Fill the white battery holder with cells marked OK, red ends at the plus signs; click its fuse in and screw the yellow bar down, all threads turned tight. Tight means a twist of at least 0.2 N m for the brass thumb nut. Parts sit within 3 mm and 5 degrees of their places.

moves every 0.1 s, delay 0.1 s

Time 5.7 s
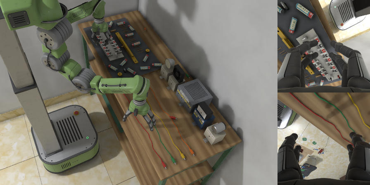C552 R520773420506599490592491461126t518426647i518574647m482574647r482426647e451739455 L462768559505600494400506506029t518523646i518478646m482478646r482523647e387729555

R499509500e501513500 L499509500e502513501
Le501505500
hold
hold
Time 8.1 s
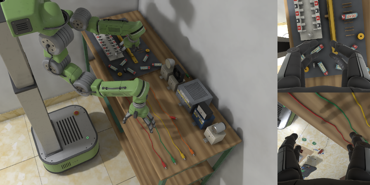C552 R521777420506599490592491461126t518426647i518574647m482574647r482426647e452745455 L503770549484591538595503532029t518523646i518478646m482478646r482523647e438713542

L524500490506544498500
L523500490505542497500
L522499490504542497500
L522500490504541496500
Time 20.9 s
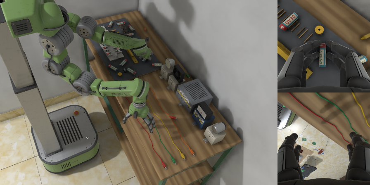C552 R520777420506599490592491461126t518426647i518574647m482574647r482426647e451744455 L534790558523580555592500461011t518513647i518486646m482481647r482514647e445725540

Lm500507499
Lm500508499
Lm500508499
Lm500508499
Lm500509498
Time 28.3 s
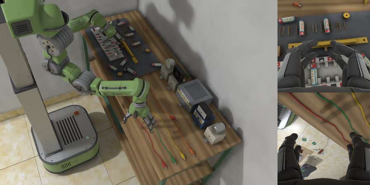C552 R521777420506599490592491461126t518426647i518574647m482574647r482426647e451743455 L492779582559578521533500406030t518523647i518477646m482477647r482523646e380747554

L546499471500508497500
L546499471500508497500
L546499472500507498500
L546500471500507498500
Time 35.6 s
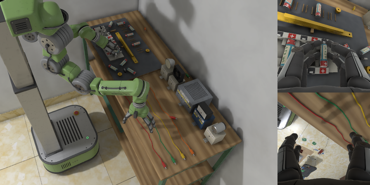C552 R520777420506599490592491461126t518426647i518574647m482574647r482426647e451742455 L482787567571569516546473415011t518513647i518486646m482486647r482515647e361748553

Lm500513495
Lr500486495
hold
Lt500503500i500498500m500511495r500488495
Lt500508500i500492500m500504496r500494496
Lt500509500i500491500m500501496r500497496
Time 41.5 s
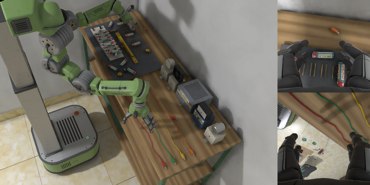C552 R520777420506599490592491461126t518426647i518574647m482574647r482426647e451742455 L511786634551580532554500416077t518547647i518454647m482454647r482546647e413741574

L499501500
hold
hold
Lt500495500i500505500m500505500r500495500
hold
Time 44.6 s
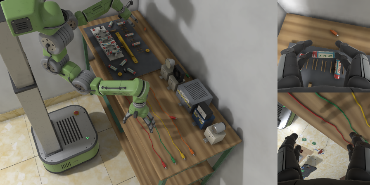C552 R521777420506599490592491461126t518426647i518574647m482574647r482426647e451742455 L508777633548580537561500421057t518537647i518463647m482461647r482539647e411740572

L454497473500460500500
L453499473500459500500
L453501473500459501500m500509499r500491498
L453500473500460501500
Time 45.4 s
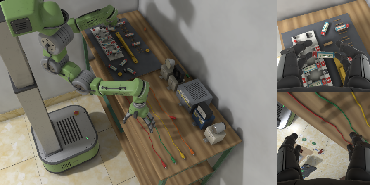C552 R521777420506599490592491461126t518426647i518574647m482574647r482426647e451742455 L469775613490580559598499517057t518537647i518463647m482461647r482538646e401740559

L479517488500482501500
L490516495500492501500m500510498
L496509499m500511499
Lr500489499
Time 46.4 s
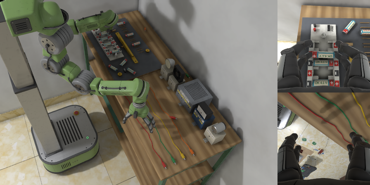C552 R520777420506599490592491461126t518426647i518574647m482574647r482426647e451742455 L459781607473580554589500545057t518537647i518463647m482462647r482538647e400740558

L498509502499499499500
L498504501m500513499r500487499
L497501499
L497501499
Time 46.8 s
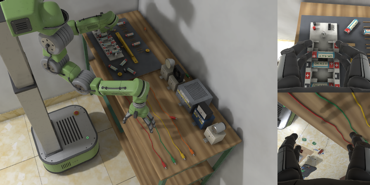C552 R520777420506599490592491461126t518426647i518574647m482574647r482426647e451742455 L459785608472580553588500547057t518537647i518463647m482462646r482538647e401741559

Lr500487498
Lm500513498
L499501501r500486498
hold
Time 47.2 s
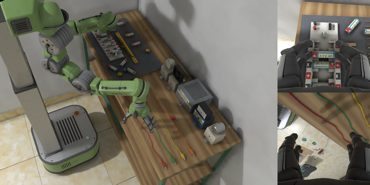C552 R520777420506599490592491461126t518426647i518574647m482574647r482426647e451742455 L458785607472580553588500547057t518537647i518463647m482462647r482539647e400741559

Lm500514498r500486497
Lr500485497
L499501500
hold
Lm500514497
Lr500485497
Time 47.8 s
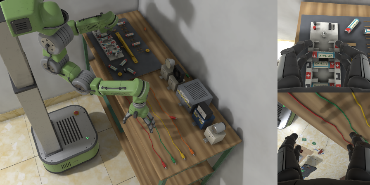C552 R520777420506599490592491461126t518426647i518574647m482574647r482426647e451742455 L458785607472580553588500547057t518537647i518463647m482462647r482538647e400741559

Lm500515497
Lr500484497
Lm500515498
Lt500502500i500498500m500514498r500486498
Lt500508500i500492500m500507499r500492499
Lt500510500i500490500m500503500r500496499
Lm500501500r500498500
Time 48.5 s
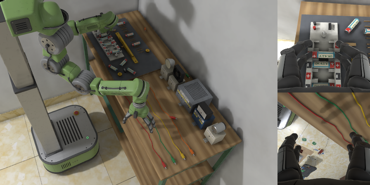C552 R520777420506599490592491461126t518426647i518574647m482574647r482426647e451742455 L458785607472580553588500547061t518539647i518461647m482462646r482538646e400741559

Lm500500501r500499500
Lm500499501r500501500
Lm500497501r500501500
Lm500496500r500503500
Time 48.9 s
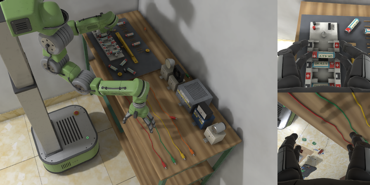C552 R520777420506599490592491461126t518426647i518574647m482574647r482426647e451742455 L458785607472580553588500547077t518547647i518454647m482461647r482540646e400741559

Lm500494500r500504500
Lm500493500r500506500
Lm500493500
Lm500493500
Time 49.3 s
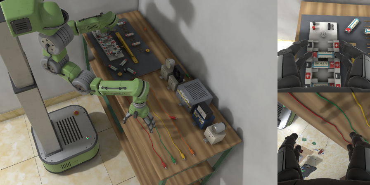C552 R520777420506599490592491461126t518426647i518574647m482574647r482426647e451742455 L458785607472580553588500547077t518547647i518454647m482458646r482543646e400741559

Lm500493500r500502500
Lm500494500
hold
hold
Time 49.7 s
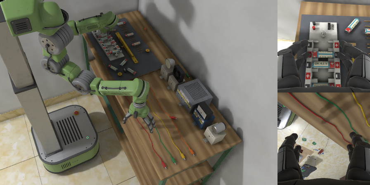C552 R520777420506599490592491461126t518426647i518574647m482574647r482426647e451742455 L458785607472580553588500547077t518547647i518454647m482453646r482546646e400741559

L498499501
L498496501
L499493501m500501500
L499488500m500502500
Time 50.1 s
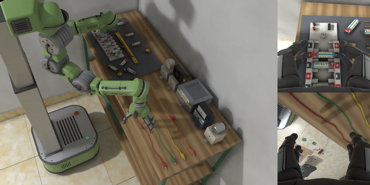C552 R520777420506599490592491461126t518426647i518574647m482574647r482426647e451742455 L458785607472580553588500547077t518547647i518454647m482450646r482547646e400741559

L500484499m500503500
L507482488501505500500
L518484473500511500500
L526489461500516500500
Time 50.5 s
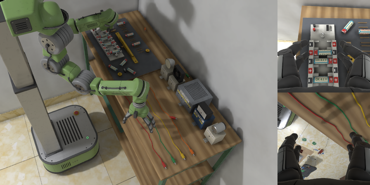C552 R520777420506599490592491461126t518426647i518574647m482574647r482426647e451742455 L461778604475580555591499542077t518547647i518454647m482452646r482547646e401739558

L530495456500519500500
L531499454500520500500
L532500453500521500500
L532500453499521500500
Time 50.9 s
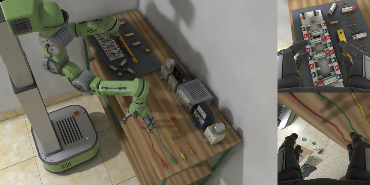C552 R520777420506599490592491461126t518426647i518574647m482574647r482426647e451742455 L473776586490580560599500517077t518547647i518454647m482453646r482547646e403738554

L532500453499520500500
L532500453499520500500
L532500453500521499500
L531500453499521499500
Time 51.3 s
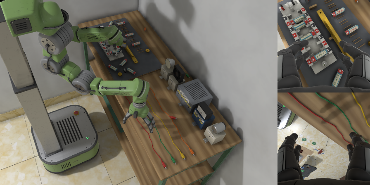C552 R520777420506599490592491461126t518426647i518574647m482574647r482426647e451742455 L487776566507580560599501488077t518547647i518453647m482453646r482547646e408738548

L531499453499521499500
L532499453499521500500
L532500453499521500500
L532501454499520499500
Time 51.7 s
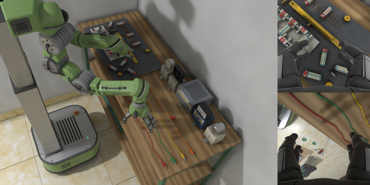C552 R520777420506599490592491461126t518426647i518574647m482574647r482426647e451742455 L500776546523580556592501460077t518547647i518453647m482453646r482547646e414737541

L531504455499520499500
L523508466499515499500
L513513480499509499500
L505511493499504499500
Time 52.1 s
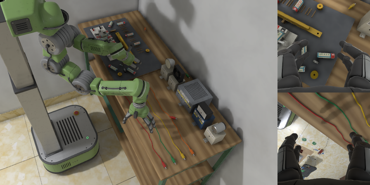C552 R521777420506599490592491461126t518426647i518574647m482574647r482426647e451742456 L510778530535580549581501441077t518547647i518453647m482453646r482547646e420736534

hold
hold
hold
hold
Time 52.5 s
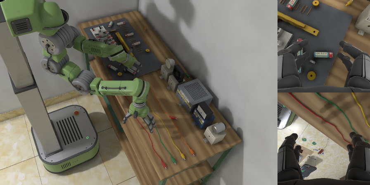C552 R520777420506599490592491461126t518426647i518574647m482574647r482426647e451742456 L512781528537580547579500438077t518547647i518453647m482453646r482547646e420737533

hold
L499507501
L498515501
L498520501
L499518501
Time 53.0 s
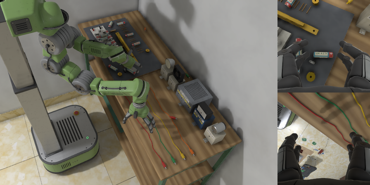C552 R520777420506599490592491461126t518426647i518574647m482574647r482426647e451742455 L512783528537580547579500438077t518547647i518453647m482453646r482547646e420738534

L499512501
hold
hold
hold
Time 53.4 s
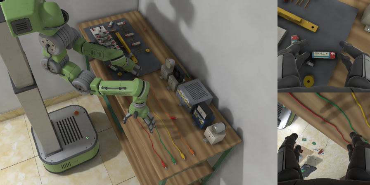C552 R521777420506599490592491461126t518426647i518574647m482574647r482426647e451742455 L512790528537580547579500438077t518547647i518453647m482453646r482547646e420740534

hold
L498499500
L498498500
hold
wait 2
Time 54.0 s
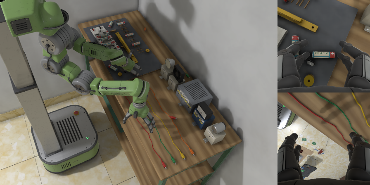C552 R520777420506599490592491461126t518426647i518574647m482574647r482426647e451742455 L512789528537580547579500438077t518547647i518453647m482453646r482547646e420740534

L499500501t500495500i500505500m500505500r500495500
Lt500490500
Li500505500m500505500r500495500
L498500500t500496500i500505500m500505500r500495500
Lt500498500i500505500m500505500r500495500
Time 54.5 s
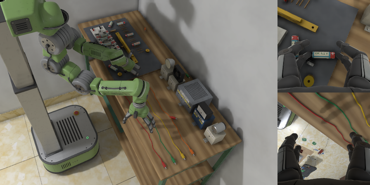C552 R521777420506599490592491461126t518426647i518574647m482574647r482426647e451742455 L512789528537580547579500438064t518538647i518458647m482457646r482542646e420740534

Li500501500m500501500r500499500
Lt500495499i500505500m500505500r500494500
Lt500491499i500511499m500511499r500489499
Lt500488497i500517497m500518497r500482497
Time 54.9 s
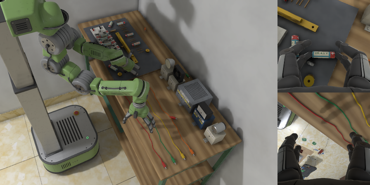C552 R520777420506599490592491461126t518426647i518574647m482574647r482426647e451742455 L512789528537580547579500438059t518536647i518461647m482460646r482540646e420740534

Lt500504500i500499500m500503500r500498500
hold
hold
L499489501t500503501r500497500
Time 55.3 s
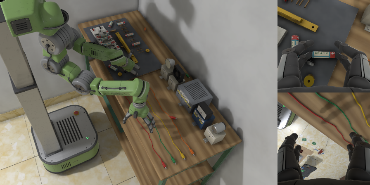C552 R520777420506599490592491461126t518426647i518574647m482574647r482426647e451742455 L512789528537580547579500438054t518535646i518466646m482461647r482539647e420740534

L499479501m500504500r500496500
L496469504500499500500
L492467510500497500500m500505500
L484473523500491500500r500495500
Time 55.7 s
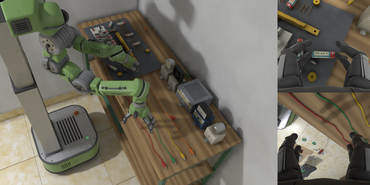C552 R521777420506599490592491461126t518426647i518574647m482574647r482426647e451742455 L511781529537580547579500439057t518537647i518464646m482461647r482539647e419738534

L475485536500486500500m500505500
L470494543501483500500m500506499r500494499
L468498545501482500500
L468499546501481500500r500494499
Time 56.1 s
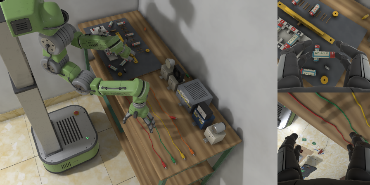C552 R520777420506599490592491461126t518426647i518574647m482574647r482426647e451742455 L502775544528580553589499455057t518537647i518464646m482461647r482539647e415738539

L468500545500482501500r500493499
L469500545500482501500m500507499
L468500546501482500500
L468500546501481500500r500492499
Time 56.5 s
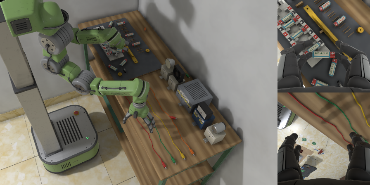C552 R520777420506599490592491461126t518426647i518574647m482574647r482426647e451742455 L491775560515580558597500475057t518537647i518463646m482461647r482539647e409739546

L468500546501481501500
L468500546501482501500m500508499
L468500546501482500500r500491499
L468500545500482500500
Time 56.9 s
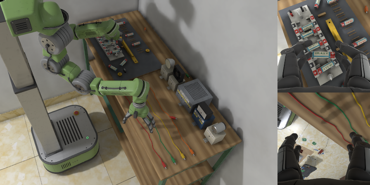C552 R520777420506599490592491461126t518426647i518574647m482574647r482426647e451742455 L478775579500580560600500500057t518537647i518463646m482462647r482539647e403739551

L468499545500482500500
L468500545501482501500m500509499
L469501545501482501500r500490499
L470505542501483500500
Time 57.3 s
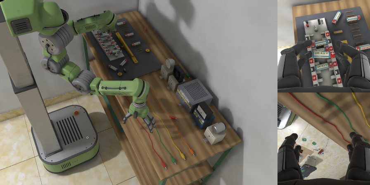C552 R520777420506599490592491461126t518426647i518574647m482574647r482426647e451742455 L466775598485580558597500525057t518537647i518464646m482462647r482539647e400739556

L473509538500485500500m500510499
L482514525500490500500r500490499
L491516513501495500500r500489499
L496511503
